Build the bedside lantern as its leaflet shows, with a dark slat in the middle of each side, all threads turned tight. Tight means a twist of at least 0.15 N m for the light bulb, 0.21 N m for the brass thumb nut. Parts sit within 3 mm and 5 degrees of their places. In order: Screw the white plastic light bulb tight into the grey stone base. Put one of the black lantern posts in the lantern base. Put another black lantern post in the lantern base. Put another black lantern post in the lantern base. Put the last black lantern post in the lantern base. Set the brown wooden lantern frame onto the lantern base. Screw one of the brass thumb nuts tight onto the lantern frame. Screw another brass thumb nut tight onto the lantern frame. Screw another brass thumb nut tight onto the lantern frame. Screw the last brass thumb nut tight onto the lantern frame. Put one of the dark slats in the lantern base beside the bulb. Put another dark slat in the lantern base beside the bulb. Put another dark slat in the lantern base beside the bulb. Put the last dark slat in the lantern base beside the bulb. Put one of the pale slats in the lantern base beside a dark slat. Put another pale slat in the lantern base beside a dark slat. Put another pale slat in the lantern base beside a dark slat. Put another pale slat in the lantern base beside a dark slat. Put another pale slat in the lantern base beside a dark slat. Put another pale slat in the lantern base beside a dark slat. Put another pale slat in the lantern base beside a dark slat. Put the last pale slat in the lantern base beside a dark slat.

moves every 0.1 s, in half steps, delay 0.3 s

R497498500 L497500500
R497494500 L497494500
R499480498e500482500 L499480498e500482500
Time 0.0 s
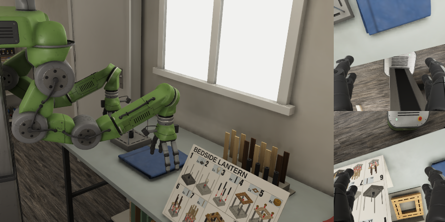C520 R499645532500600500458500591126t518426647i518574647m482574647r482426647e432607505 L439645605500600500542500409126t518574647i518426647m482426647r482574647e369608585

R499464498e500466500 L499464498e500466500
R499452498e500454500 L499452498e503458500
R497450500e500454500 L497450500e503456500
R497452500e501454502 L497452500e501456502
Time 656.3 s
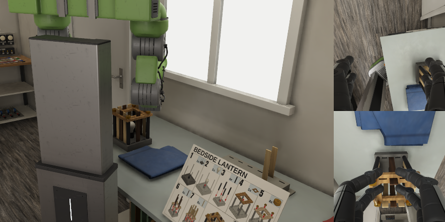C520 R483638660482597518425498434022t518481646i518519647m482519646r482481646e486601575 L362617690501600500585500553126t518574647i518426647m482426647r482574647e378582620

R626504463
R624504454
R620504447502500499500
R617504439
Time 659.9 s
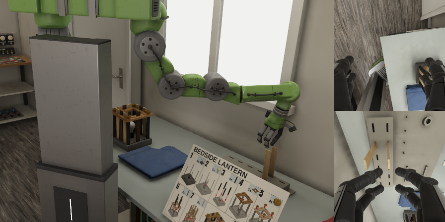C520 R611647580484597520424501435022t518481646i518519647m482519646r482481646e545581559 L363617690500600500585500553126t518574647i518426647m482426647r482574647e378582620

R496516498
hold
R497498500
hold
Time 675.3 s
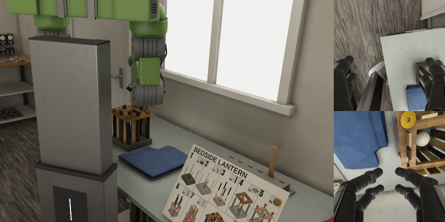C520 R479637664521597513450500587022t518481647i518519647m482519646r482481647e477598583 L362617691501600500585500553126t518574647i518426647m482426647r482574647e378582620

R617504458499532498500e529504488
R617504452499534498500e531502490
R617502449502534499500e529502491
R613504448502534499500e530502492
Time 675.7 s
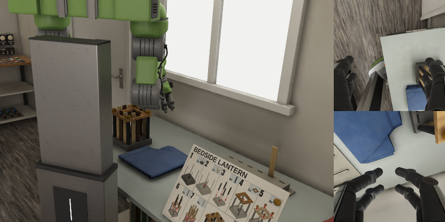C520 R509638656524597506475500597022t518481647i518519647m482519646r482481647e486600578 L362617691501600500585500553126t518574647i518426647m482426647r482574647e378582620

R612504443499534498500e530502495
R611504439499534498500e531500497
R607504434500534497500e530498495
R603502433500532497500
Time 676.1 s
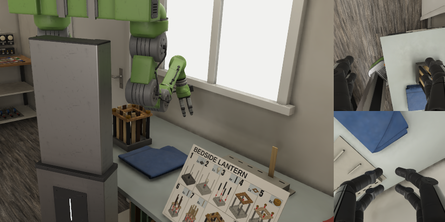C520 R534639645525597500500500600022t518481647i518519647m482519646r482481647e492601576 L362617690501600500585500553126t518574647i518426647m482426647r482574647e378582620

R603502430499532498500
R602504428499532498500
R602504428499530498500
R602502428500528497500
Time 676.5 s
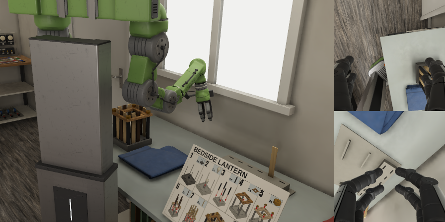C520 R554640632524597495522500597022t518481647i518519647m482519646r482481647e497600574 L362617691501600500585500553126t518574647i518426647m482426647r482574647e378582620

R602502428500528497500
R602502426499528498500
R602500426499526498500
R602500428500524497500
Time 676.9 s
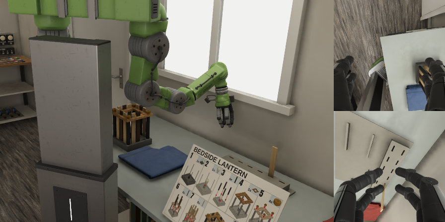C520 R576641617523597489544500590022t518481647i518519647m482519646r482481647e507600574 L362617691501600500585500553126t518574647i518426647m482426647r482574647e378582620

R602502428500522497500e571476497
R602502428500522497500e576466493
R597500432502522499500
R591498438502522499500
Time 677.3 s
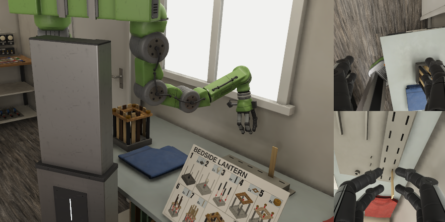C520 R599642601520597484561500579022t518481647i518519647m482519646r482481647e520597573 L363617691501600500585500553126t518574647i518426647m482426647r482574647e378582620

R571504450500516497500
R541518470500508497500
R516518489500504497500
R503508497
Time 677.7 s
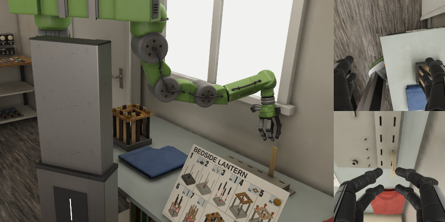C520 R620642585516597481574501568022t518481647i518519647m482519646r482481647e537589571 L363617690501600500585500553126t518574647i518426647m482426647r482574647e378582620

hold
hold
hold
hold
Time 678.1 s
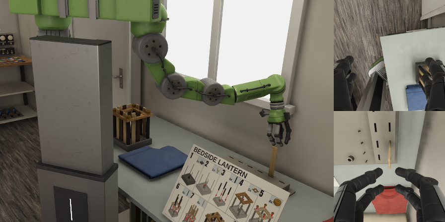C520 R626646581516597481577500564022t518481647i518519647m482519646r482481647e542588570 L363617690500600500585500553126t518574647i518426647m482426647r482574647e378582620

hold
R496498501
hold
hold
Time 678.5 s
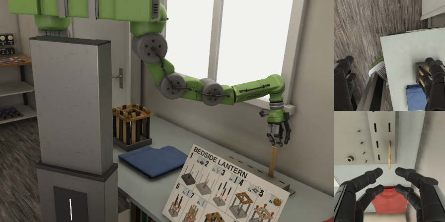C520 R626646581517597481577500564022t518481647i518519647m482519646r482481647e542588570 L363617690500600500585500553126t518574647i518426647m482426647r482574647e378582620

hold
R497512497
R499526498502500499500
R499530498
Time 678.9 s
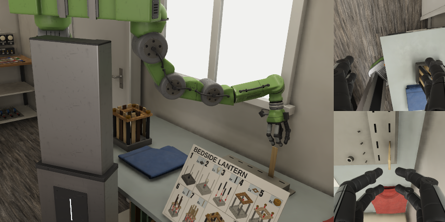C520 R626646582517597481577500564022t518481647i518519647m482519646r482481647e542588571 L363617690500600500585500553126t518574647i518426647m482426647r482574647e378582620

R499524498
R496514498502500499500
hold
hold
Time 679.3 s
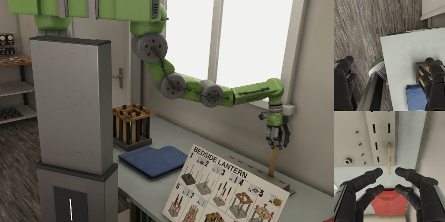C520 R626650582517597481577499564022t518481647i518519647m482519646r482481647e541590570 L363617690500600500585500553126t518574647i518426647m482426647r482574647e378582620

R499496498
Rt500503500i500497500m500498500r500503500
R500498500t500503499i500496499m500497499r500504499
Rt500510496i500485494m500486495r500515494
